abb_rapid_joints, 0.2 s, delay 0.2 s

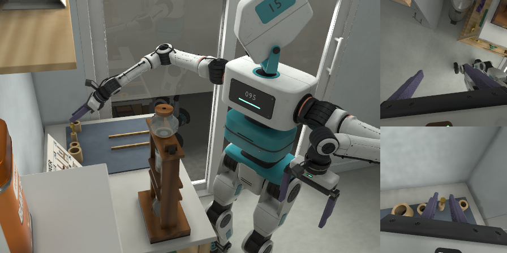R joints 76 86 -94 84 44 -42 -111, 512 -715 153, 54 -52 -67, -69 -72 0, 34. L joints 140 83 -124 124 -76 100 -139, 329 369 267, 0 0 -100, 0 -100 0, 128. Torso joints 387. Base. Camera 1129 647 1042, -60 -58 -54, -72 69 5
T_ROB_R: MoveAbsJ [75.5,86.0,-93.9,83.5,44.1,-42.2,-111.3], vmax, fine, tool0;
T_ROB_R: g_MoveTo 34.1;
T_ROB_L: MoveAbsJ [140.4,82.8,-123.7,124.1,-76.0,100.4,-139.3], vmax, fine, tool0;
T_ROB_L: g_MoveTo 128.0;
Set_torso [387.0];
Set_base [0.0,0.0,0.0];

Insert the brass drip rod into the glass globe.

T_ROB_R: MoveAbsJ [72.2,82.8,-95.3,79.0,41.6,-38.4,-107.0], vmax, fine, tool0;
